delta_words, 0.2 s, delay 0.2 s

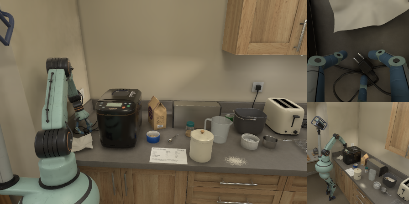R -465 664 1152, 26 96 -12, -84 29 47, 67, tips 0 -34 147, 29 17 146, -39 41 148. Base. Camera 699, 0 37 93, 100 1 0

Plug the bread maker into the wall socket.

R left 1 up 2 away 3 tipnear 1 open 6t500499500i501501500m501504497 B500500500
